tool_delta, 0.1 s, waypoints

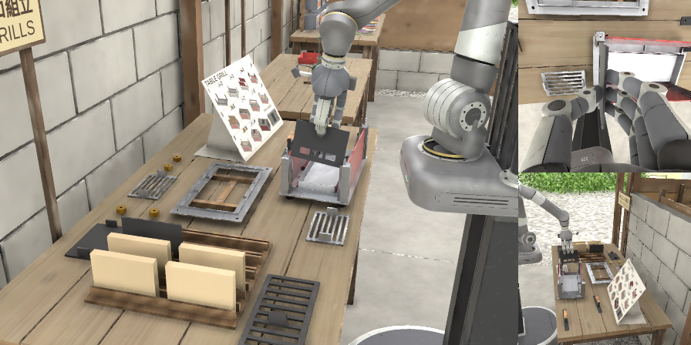R 173 489 1375, -8 99 15, 33 -11 94, 0, tips 0 -13 175, 30 8 178, 0 8 177, -30 8 178. Base. Camera 724, 0 41 91, 100 -1 0

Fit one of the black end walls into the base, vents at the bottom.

R509493549500487499500t500525487i500485493m500488494r500486494 B500500500
